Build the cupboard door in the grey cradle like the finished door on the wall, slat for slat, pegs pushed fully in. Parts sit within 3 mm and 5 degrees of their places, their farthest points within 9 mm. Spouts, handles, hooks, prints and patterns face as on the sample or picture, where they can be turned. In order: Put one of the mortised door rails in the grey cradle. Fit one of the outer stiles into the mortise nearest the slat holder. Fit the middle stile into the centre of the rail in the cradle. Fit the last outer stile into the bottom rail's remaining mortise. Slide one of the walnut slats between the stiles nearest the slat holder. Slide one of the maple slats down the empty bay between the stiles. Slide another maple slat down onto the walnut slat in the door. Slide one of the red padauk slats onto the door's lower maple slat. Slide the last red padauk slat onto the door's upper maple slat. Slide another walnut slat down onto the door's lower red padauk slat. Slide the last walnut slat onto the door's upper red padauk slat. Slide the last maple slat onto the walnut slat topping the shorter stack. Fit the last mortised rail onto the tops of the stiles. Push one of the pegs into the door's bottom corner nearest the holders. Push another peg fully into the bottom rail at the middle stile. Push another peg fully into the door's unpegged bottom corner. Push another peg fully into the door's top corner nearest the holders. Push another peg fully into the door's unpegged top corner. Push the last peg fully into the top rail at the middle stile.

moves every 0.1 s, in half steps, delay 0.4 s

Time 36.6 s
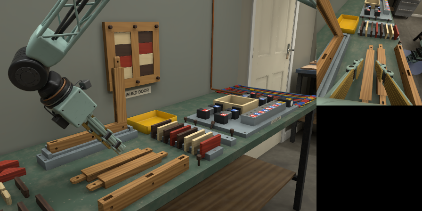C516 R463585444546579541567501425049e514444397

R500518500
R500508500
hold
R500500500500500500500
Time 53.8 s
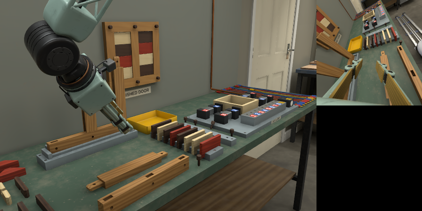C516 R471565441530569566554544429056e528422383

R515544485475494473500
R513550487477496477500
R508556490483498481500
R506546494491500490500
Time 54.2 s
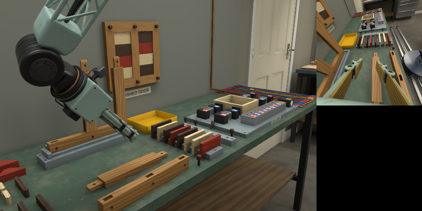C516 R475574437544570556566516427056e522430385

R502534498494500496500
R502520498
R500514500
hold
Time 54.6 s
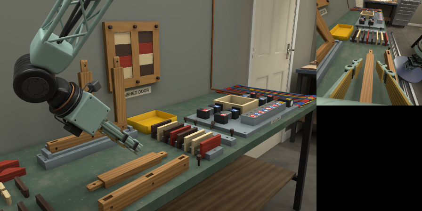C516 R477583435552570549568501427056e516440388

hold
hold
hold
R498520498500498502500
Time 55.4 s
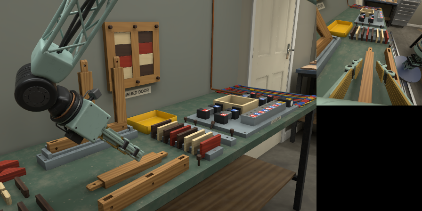C516 R477587435551571548568500427056e515443388

R500518500
hold
hold
R500500500
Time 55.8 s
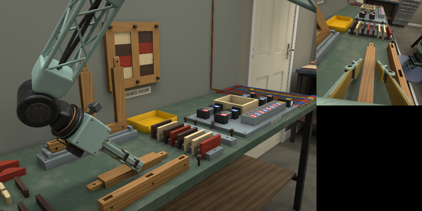C516 R476597435552570549569500427056e511449388

hold
hold
hold
hold
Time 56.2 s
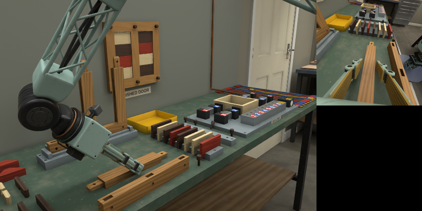C516 R476598435551571549569500428056e511449388

R500502500
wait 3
R500500500500500500478
hold
hold
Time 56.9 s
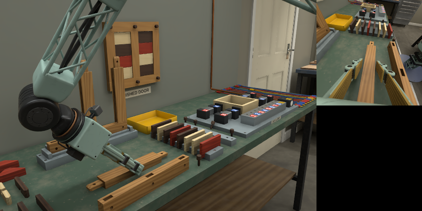C516 R476598435551571549569500428056e511450388

hold
hold
hold
R500496500
R500478500
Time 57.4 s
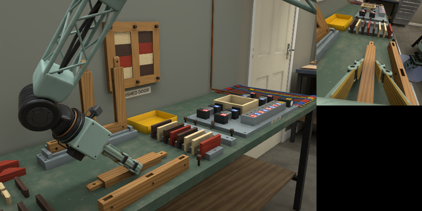C516 R476598435551571549569500428043e511450388

R500456500
R496428500502502504500
R490410503505504510500
R480408505511506517500
R472422509517508525500
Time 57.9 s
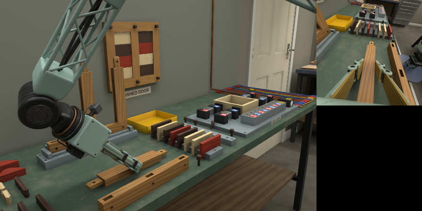C516 R476594435551571549569500428043e513446388

R465442510521512527500
R465456510518512531500
R463470510516510531500
R465472510516510533500
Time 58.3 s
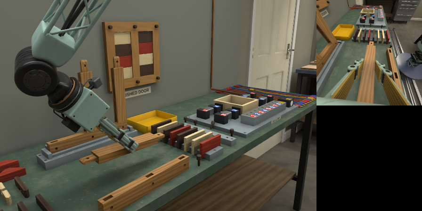C516 R472576436544574552565514425043e521432387

R465476510514510533500
R465476510512512533500
R463474510510512535500
R465476510508512534500
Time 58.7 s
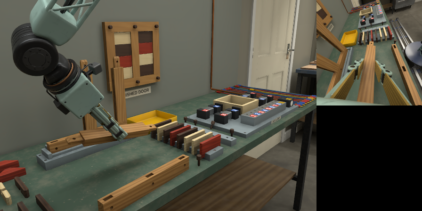C516 R465568438531575558552537423043e525425385

R465476510506512534500
R463476510506512536500
R463476510506512536500
R465476510504512534500
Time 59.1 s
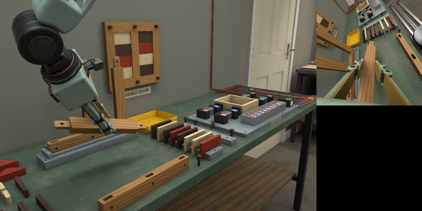C516 R457563441519576562533554423043e529420384

R463476510502512534500
R463476510500512536500
R463474510500514536500
R465474510498514536500
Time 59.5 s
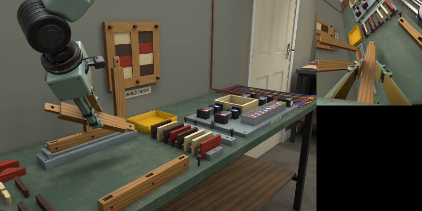C516 R449558443503577564508563423043e533415385

R463476510496512534500
R463476510496512534500
R461474510494514536500
R461474510492514536500
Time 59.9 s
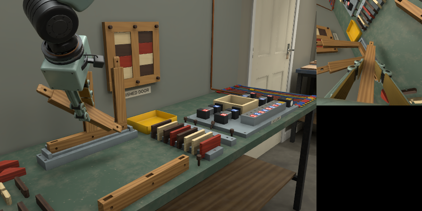C516 R442553445492577564486562423043e537411386

R463474510492512534500
R463474512490512534500
R463476512488514533500
R463474512488514533500
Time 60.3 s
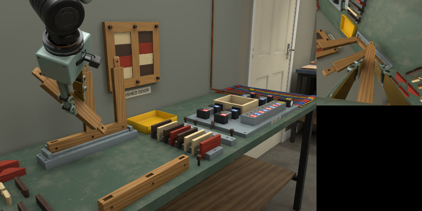C516 R434548447480576562463553424043e540407388

R463476510488512533500
R463478510486512533500
R463482512484512531500
R463488512484512529500
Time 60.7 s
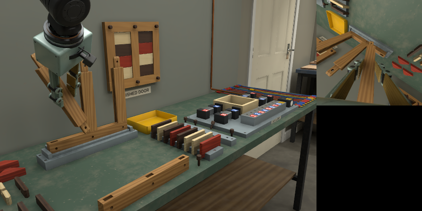C516 R426543450468574559444535425043e543405391

R465498510487510527500
R474508507489508521500
R484516505491506514500
R492520504496502508500
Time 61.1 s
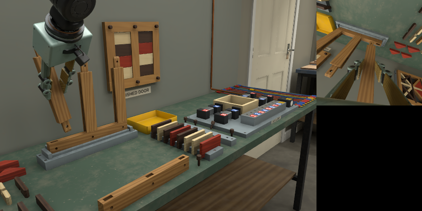C516 R418539452457572554431513429043e545404394

R496516502
R498510500
hold
hold
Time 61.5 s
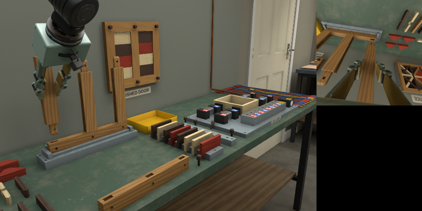C516 R414543453451570552427500432043e543406396

hold
hold
hold
R502508500
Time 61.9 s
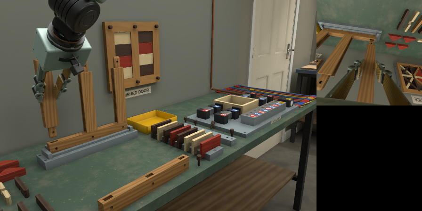C516 R414544453451570552427500431043e542406396

R500516500
R500520500
R500520500
R500518500
R500518500
R502516500
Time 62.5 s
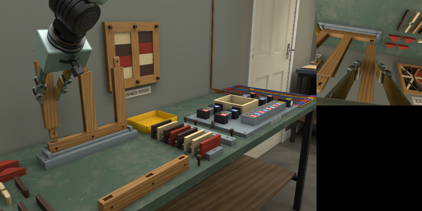C516 R414546454451570552427500431043e541408396

R500516500498502500500
R500508500
R500500500
hold
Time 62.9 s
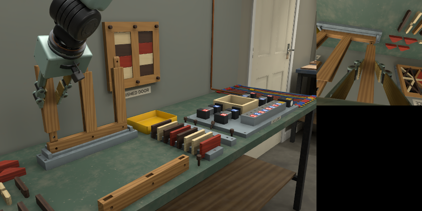C516 R414548453451570552427500431043e540409396

hold
R500500500500498500511
hold
hold
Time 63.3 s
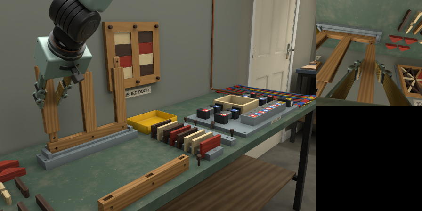C516 R414549453452570552427500432043e540409396

hold
hold
hold
hold
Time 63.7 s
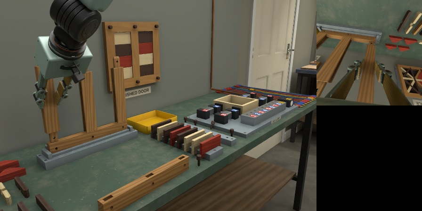C516 R414549453451570552427500431043e540409396

hold
R500496502
R500480502
R498460502
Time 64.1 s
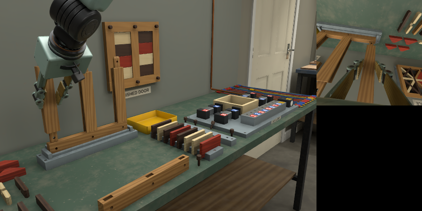C516 R414549453451570552427500431054e540409396

R496434504
R496418506
R496404508498502500500
R496404508
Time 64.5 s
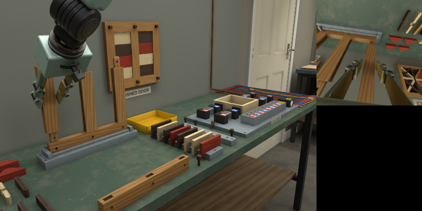C516 R413546454451570552427500431054e542407396

R494418506
R496436504
R496454504
R498472504
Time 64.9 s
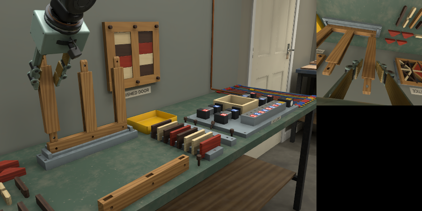C516 R413528455451570552427499432054e550399396

R498484502
R498488502
hold
hold
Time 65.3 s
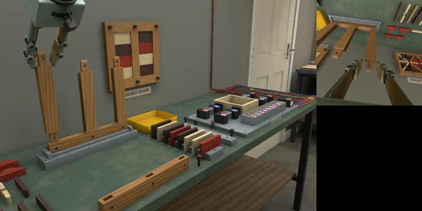C516 R412515456452571551427499432054e553396396

hold
R500500500500500500460
hold
hold
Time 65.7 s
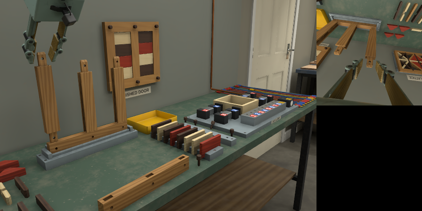C516 R412513456452571552427499432054e554396396

hold
hold
hold
hold
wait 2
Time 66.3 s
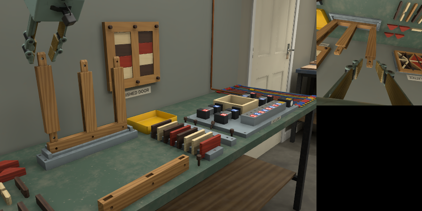C516 R412513456452571552427499432051e554396396

hold
R500508500
R500520498
R500532498
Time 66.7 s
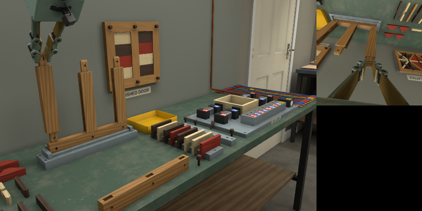C516 R412513456452571552427499432023e554396396

R498542500
R498544502
R498544502
R500544500
R500544500
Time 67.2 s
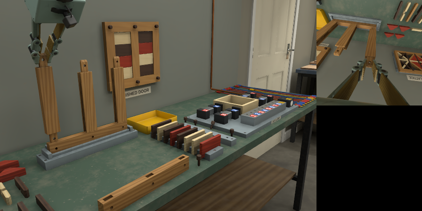C516 R412516456451570552427499432023e553396395

R500542500
R498538502
R500532502
hold
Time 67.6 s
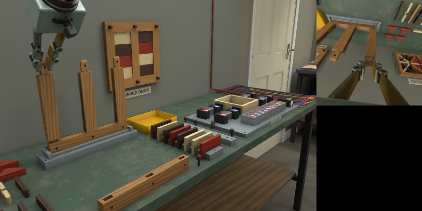C516 R412522456451570552427499432023e550399396

R500524502
hold
hold
R500516502
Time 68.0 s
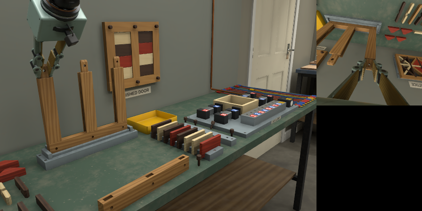C516 R412525456450569552427499432023e549400396

R500510502
R500504502
R500500502
hold
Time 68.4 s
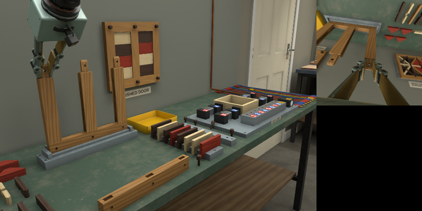C516 R412525456451570552427499432023e549400396

hold
hold
R500500500502500498514
hold
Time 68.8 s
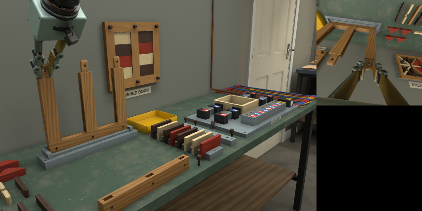C516 R411525456451571551427499432023e549400396

hold
R500500500500500500500
hold
hold
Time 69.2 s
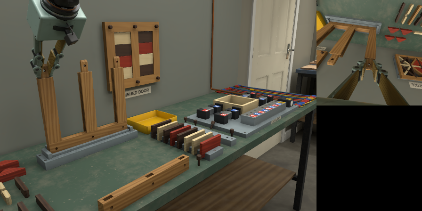C516 R412525456452571552427500432031e549400396

R506496492
R521486479
R542476464498502500500
R562472453496506500500
R582488466490512497500
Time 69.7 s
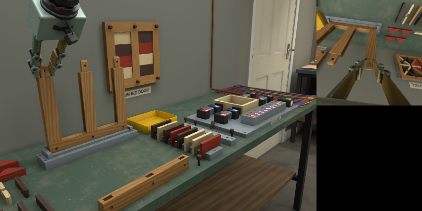C516 R413525455452571552427500432037e550399396

R594514493480522495500
R597536517474528495500
R595548527472532495500
R593546531472532495500
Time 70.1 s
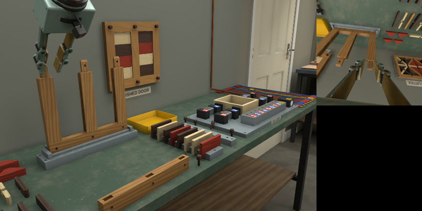C516 R424520447453572552424497435037e559391391

R591548531472532493500
R589546531474534493500
R585546528474534495500
R585544528474534495500
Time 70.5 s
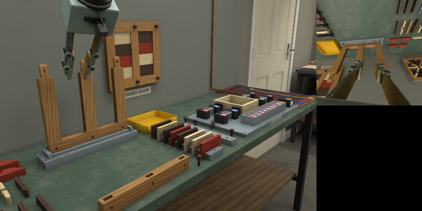C516 R444528452464581546412488453037e565387396

R585544530476534495500
R581542528476534495500
R581542526476534495500
R579540526478536497500
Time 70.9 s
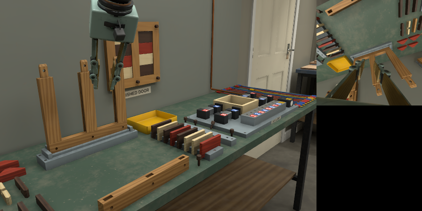C516 R464539458477590537403483481037e569385402

R577540526478536497500
R575540526478534497500
R575540526478534497500
R575536524480534497500
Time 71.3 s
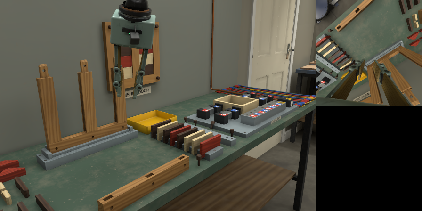C516 R479547463485595528402483504037e572385410

R573534524482534497500
R571536524482534497500
R569536524480536497500
R569540524480536497500
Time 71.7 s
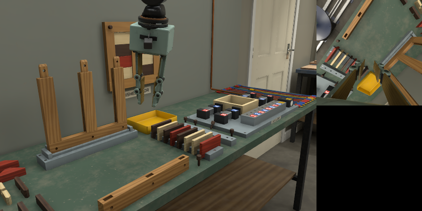C516 R495555468491598516406486531037e575385419

R567544521482534497500
R561552519484532497500
R551556517488528497500
R535554514492520500500
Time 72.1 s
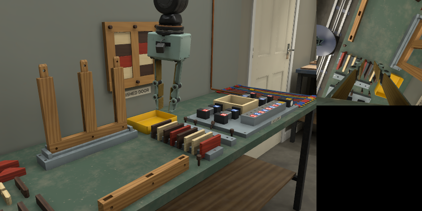C516 R510563473494600505418493556037e578387429

R518542507
R508528502500502498500
R502516498500500498500
R500510498
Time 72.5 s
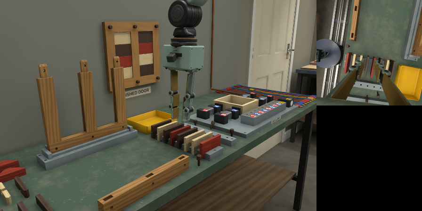C516 R522575477494600496431499573037e578392440

hold
hold
hold
hold
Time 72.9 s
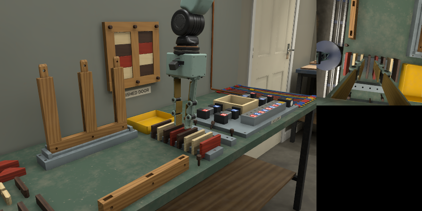C516 R522579477495600495432500573037e576394442

R500514498500500500486
R500528498
R500532498
R500526498500498500500
R500518500
